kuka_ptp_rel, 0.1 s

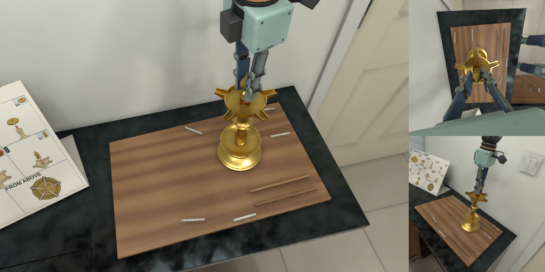R joints 33 33 51 80 -26 79 -89, 563 4 268, 1 0 -100, -95 -30 -1, 24. Torso joints 337. Base. Camera 206 119 657, 55 -4 -83, -14 -99 -5

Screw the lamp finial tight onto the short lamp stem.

PTP_REL {A1 -1.61, A2 -0.97, A3 -2.99, A4 0.05, A5 1.89, A6 -0.60, A7 11.54}
GRIP(11.5)
